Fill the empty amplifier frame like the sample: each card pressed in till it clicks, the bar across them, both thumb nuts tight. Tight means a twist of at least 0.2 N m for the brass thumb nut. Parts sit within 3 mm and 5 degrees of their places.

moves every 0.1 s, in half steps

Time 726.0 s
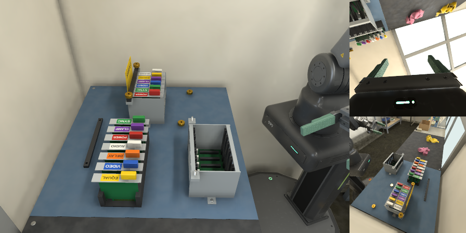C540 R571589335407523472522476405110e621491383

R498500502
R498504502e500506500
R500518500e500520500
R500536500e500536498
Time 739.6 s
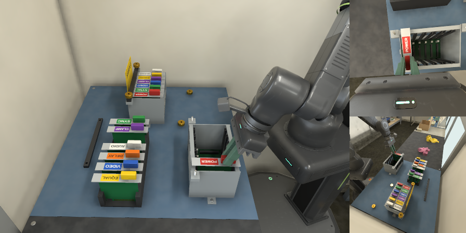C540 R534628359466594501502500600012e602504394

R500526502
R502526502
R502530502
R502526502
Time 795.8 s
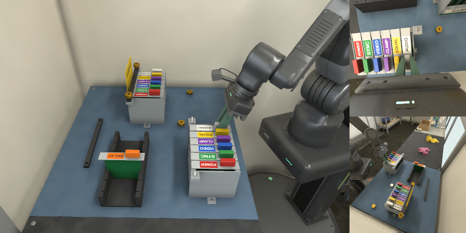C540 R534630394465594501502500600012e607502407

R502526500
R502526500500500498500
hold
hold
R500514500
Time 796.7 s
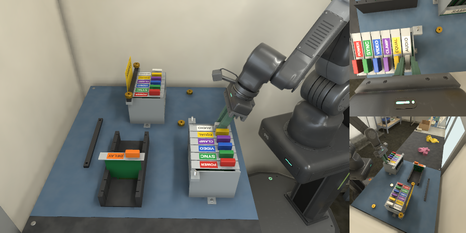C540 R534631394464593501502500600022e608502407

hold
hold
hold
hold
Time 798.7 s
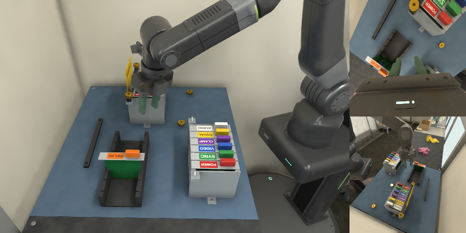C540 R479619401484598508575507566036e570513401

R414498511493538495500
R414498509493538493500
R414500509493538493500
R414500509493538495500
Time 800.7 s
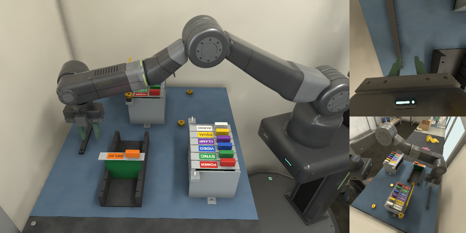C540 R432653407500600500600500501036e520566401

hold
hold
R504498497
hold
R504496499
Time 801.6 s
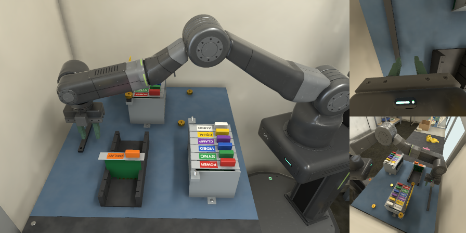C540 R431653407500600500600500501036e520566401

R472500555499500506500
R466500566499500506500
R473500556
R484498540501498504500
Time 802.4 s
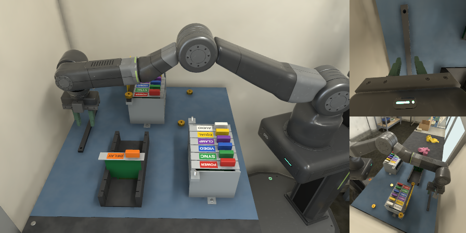C540 R423654423495600499600505501036e516574410

R502496498
hold
R502500500500500500492
R504512499
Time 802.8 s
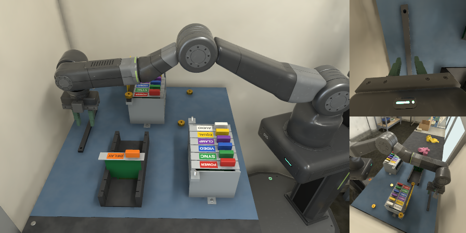C540 R423654423495600499600505501036e516574410

R504526497500502502500
R504532497
R504530499
R502516500
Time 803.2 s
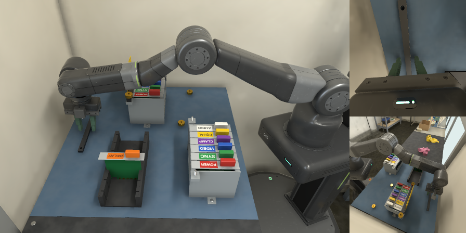C540 R423659423494600500600506500036e515576410

R502504500
hold
R502498500500500500472
hold
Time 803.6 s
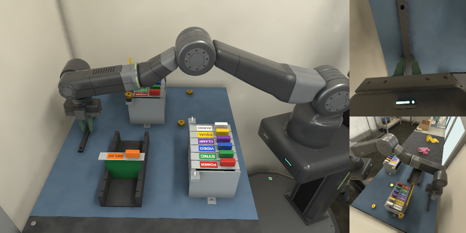C540 R423661423494600500600506501015e515576410

hold
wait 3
R504478499
R504454499
R504420499
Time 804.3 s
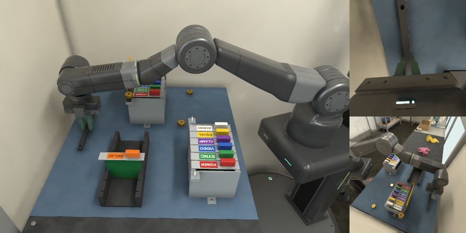C540 R423656423494600500600506500015e516574410

R504400499
R504386499
R507388496
R520394490
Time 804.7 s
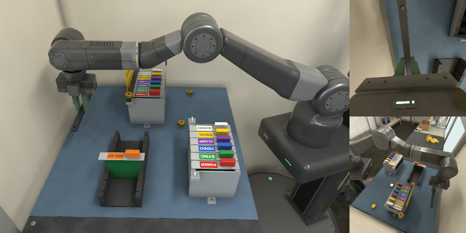C540 R424634423494600500600506500015e519566410

R539404480
R566436464502502498500
R589470454
R600492447
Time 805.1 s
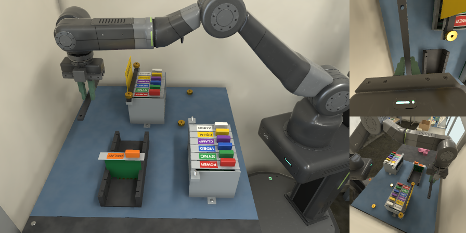C540 R436621416495600500600505500015e531546406

R602496447
R602498447500500498500
R602498447
R601498445
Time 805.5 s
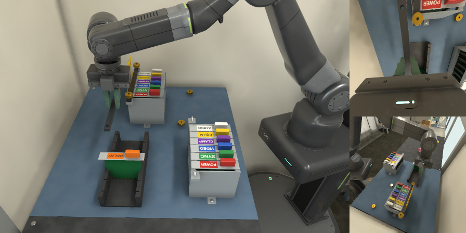C540 R458620405495600500600505499015e547528402

R599498445500502498500
R600498447
R600498449
R600496447500500498500
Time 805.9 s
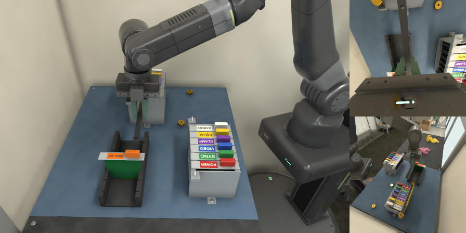C540 R479620393496600500600504499015e563518398

R600498447499500496500
R600498447
R600498447
R598500448500502498500
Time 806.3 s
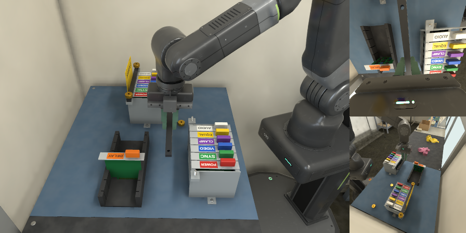C540 R500620382497600500600503499015e578511396

R591506453
R561518469
R532526485
R511522494
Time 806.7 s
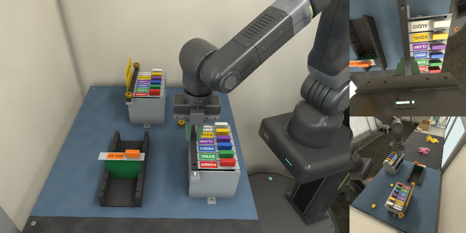C540 R514624374498600500600502498015e585508395

R504512499
R502504502
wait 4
R500498502
R500500502
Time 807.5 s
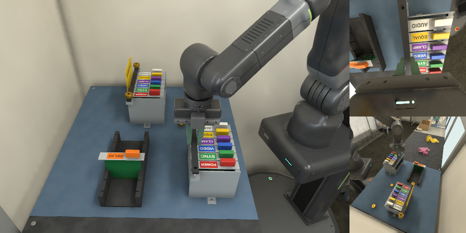C540 R514626374498600500600502498015e584509394

R500500502
hold
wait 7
R504498501
R505502503
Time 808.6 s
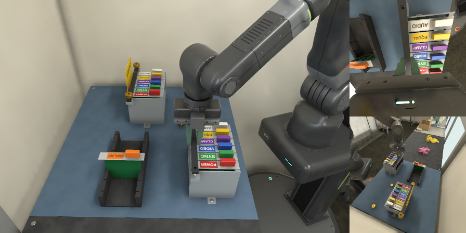C540 R514626374498600500600502498015e584509394

R503506504
R500508502
R502510500
R502510500
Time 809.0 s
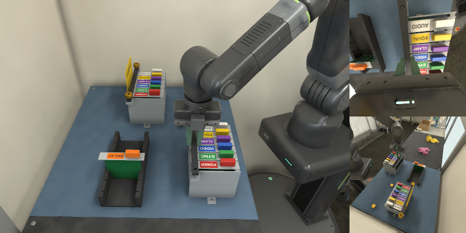C540 R514628375498600500600502498015e583509394

R502510502
R502508502
R502508502
R502508500
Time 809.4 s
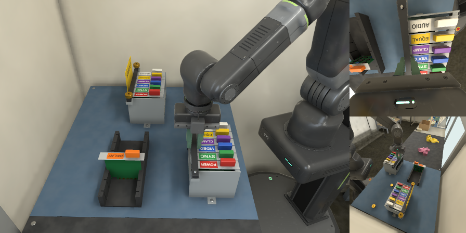C540 R514630375498600500600502498015e582510393

R502506502
R502504502
hold
hold
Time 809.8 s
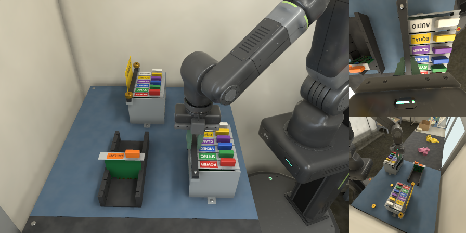C540 R514631375498600500600502498015e582510393

R500498500500500500500
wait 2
R502498502
R502498502500500500513
R502500502
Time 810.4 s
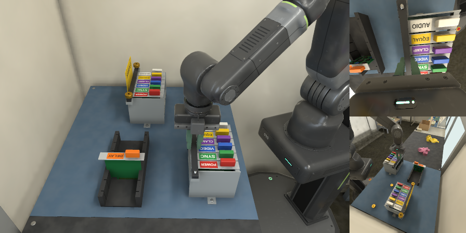C540 R514631375498600500600502498015e582510393

R502504502
hold
hold
hold
R502478500
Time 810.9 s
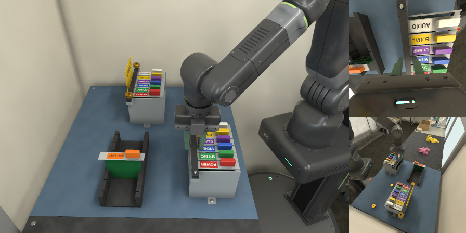C540 R514631375498600500600502498028e581510393

R501458506502498500514
R503446536502496500500
R504450571504492499500
R503466597506490501500
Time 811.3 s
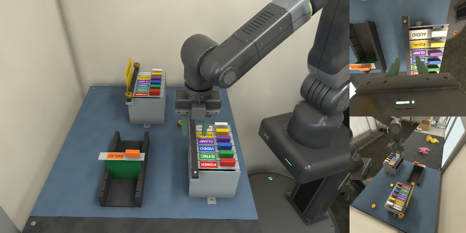C540 R515622382498600501600502501042e587507398

R504488609506490501500
R504498613506488501500
R504498613508488500500
R507500615508488500500
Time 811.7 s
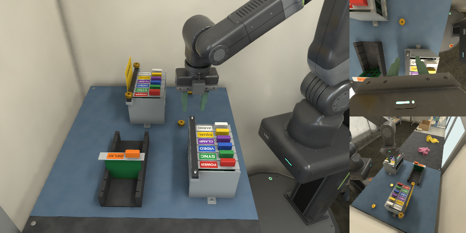C540 R515620406497600506600502510042e590505405

R505500615508488500500
R505500615508488500500
R504498613508488500500
R504498613508488500500
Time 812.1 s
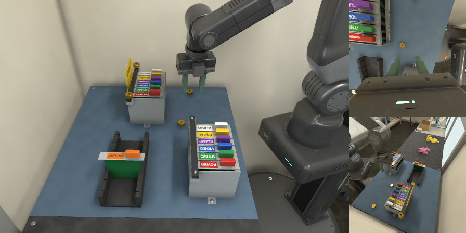C540 R516620427497599510598502517042e590505412

R502498614506488501500
R502500614509488502500
R503500616509488502500
R504500613508488500500
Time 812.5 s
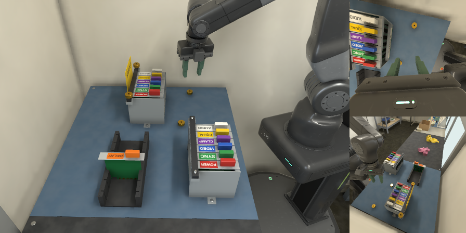C540 R517620455495599514596501527042e588506418

R504502613508488500500
R503516607508490500500
R501536596506490501500
R501568565
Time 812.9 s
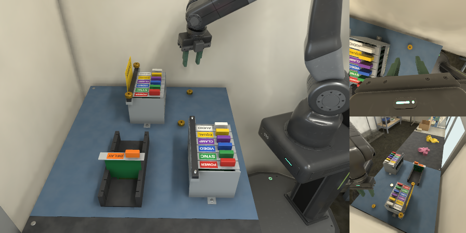C540 R518623478493598518594500535042e582509427

R502596532504498501500
R500608508
R500602500
R502580498
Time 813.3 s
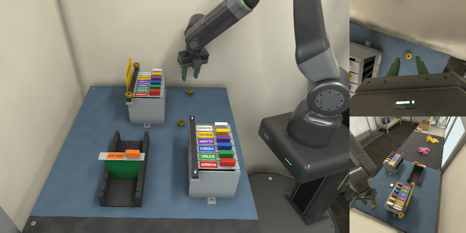C540 R517645482493598520593500536042e568516434

R502554498
R502530498
R502514500
R502504500
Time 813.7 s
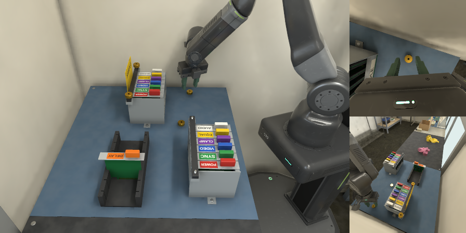C540 R517653482493598520593500536042e562520436

hold
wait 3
R504498497
hold
R501498496
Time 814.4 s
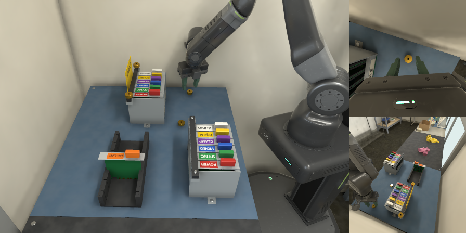C540 R518653482493598520593500536042e562520436

hold
hold
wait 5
R504512499
R506526501498498500500
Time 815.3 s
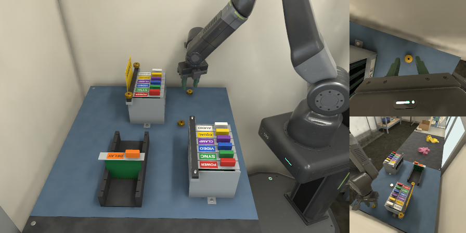C540 R518654482493598520593500536042e561521437

R504532501
R502528500500500500500
R502518498
hold
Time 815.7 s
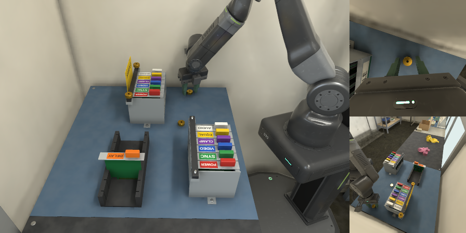C540 R518660482493598519593500536042e557524439

hold
R502498500500500500460
R502498500500500500460
R502500500500500500460
hold
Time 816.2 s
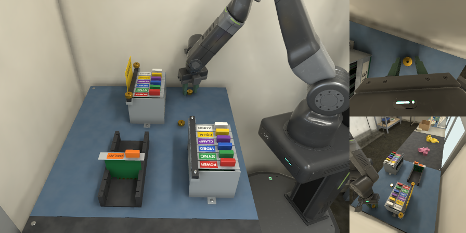C540 R518660482493598519593500536027e557524439

R502498498500500500473
hold
hold
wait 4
R502478500
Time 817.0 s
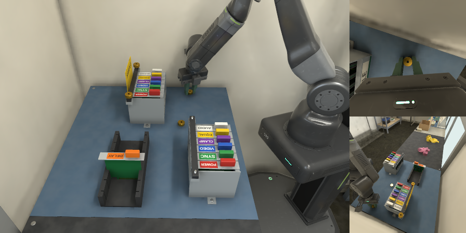C540 R518660482493598519593500536022e557524439

R502456500
R502432500
R502416498
R502408498
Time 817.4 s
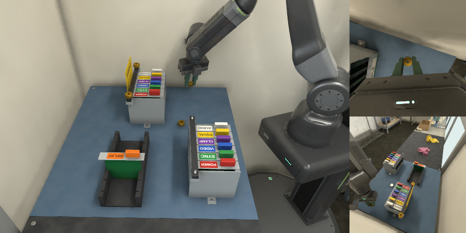C540 R518650482493598519593500537022e566517435

R502408500500498500500
R500408500500482500500
R501412496500462500500
R500428471500438500500
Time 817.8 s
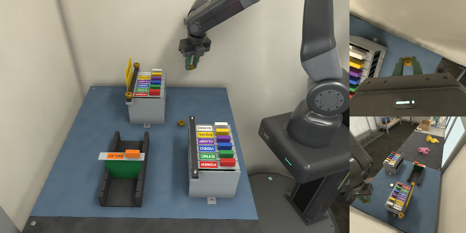C540 R518628482490598518587500549022e580510430

R499446443500420500500
R498470421500410500500
R498490411500410500500
R498500409500410500500
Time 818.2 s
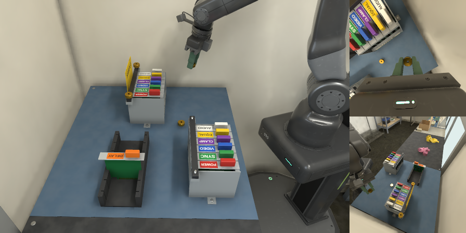C540 R518621467481598509542500591022e590506423

R498500409500410500500
R498498407498410500500
R498498407498408500500
R498500409500408500500
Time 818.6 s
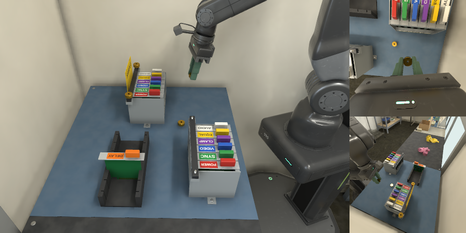C540 R517621447480598495476500597022e593504419

R498500409500410500500
R498498409498410500500
R498498409498410500500
R498500409500410500500
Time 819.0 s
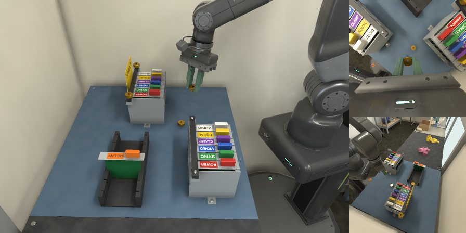C540 R516621430486598485426500567022e592505415

R498500409500410500500
R498500411500410500500
R499504414498410500500
R501512434498410500500
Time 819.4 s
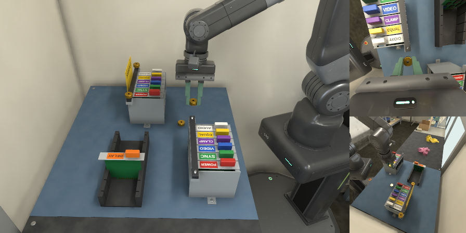C540 R516621408500598479400500498022e588506410

R500518461500414500500
R501516484500430500500
R501510496498448500500
R502504502498472500500
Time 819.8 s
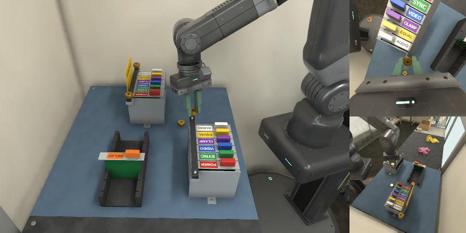C540 R515625403511598482415500448022e581508408

hold
hold
R502498500
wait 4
R502502498502500500500
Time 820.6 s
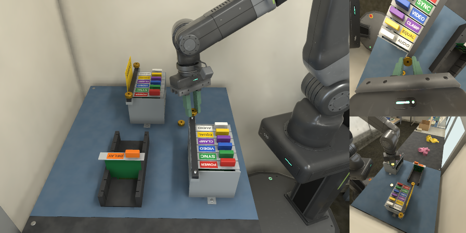C540 R515625403512598482417500445022e580508408

R499506496
R500508498
R502506500
R502506500
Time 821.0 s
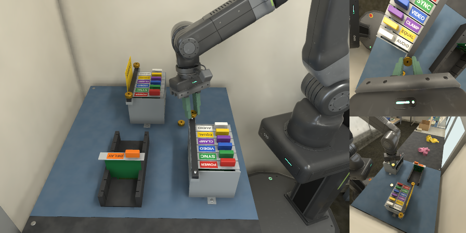C540 R515626403512598483417501444022e579509407

R502504500
R502504500
hold
R502502500
hold
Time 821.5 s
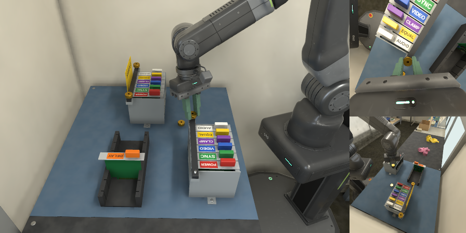C540 R515627403512598483417500444022e579509407

hold
R502502500500518502500
R502502500500538502500
R502502498500562500500
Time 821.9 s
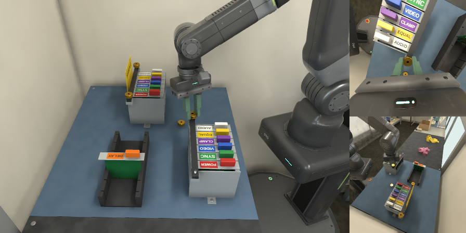C540 R515627403508598481408500461022e580509407

R500502500500580500500
R500500500500588500500
R500500500500590500500
R500500500500588500500
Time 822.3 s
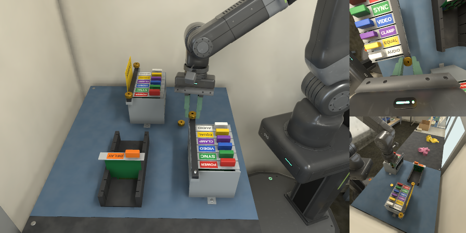C540 R515627403495598480403500524022e585507408

R500500500500588500500
R500500500500588500500
R502500500500588500500
R502500500500588502500
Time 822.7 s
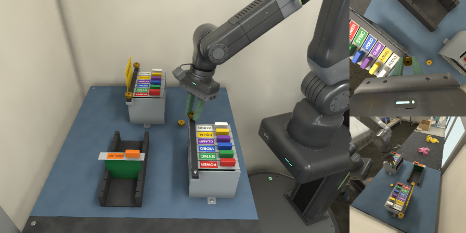C540 R514627403485598486432500573022e590505407

R502500502500588502500
R502500502500588500500
R502500502500588500500
R502500502500588500500
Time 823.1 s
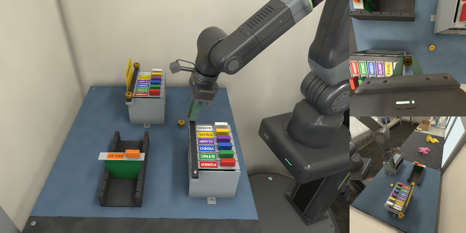C540 R514627403479598500498499600022e592505406

R502500502500588500500
R504500501500590502500
R504500501500590502500
R504500501500588500500
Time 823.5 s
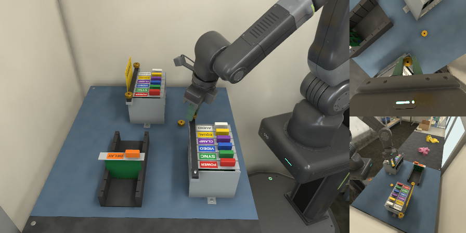C540 R514627403482598512553500584022e590506403

R504500499500588500500
R504500499500588500500
R504500499498588500500
R504500499500588502500
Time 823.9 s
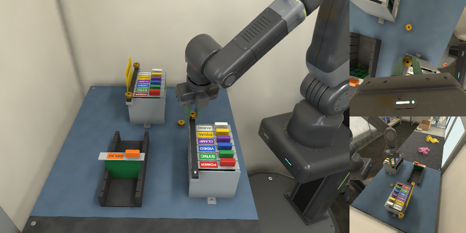C540 R515627404493598520594500535022e586507401

R504500499500590502500
R504500499498590502500
R504500499498588502500
R504498497500588502500
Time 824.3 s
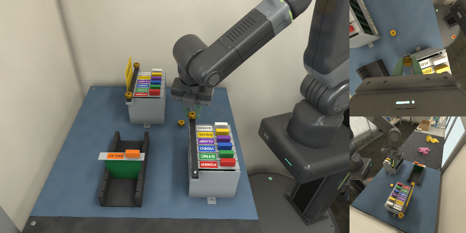C540 R515627404508598520593500462022e580509399

R504498497500586502500
R504498497500570502500
R504500497500550502510
R502498498500528502509
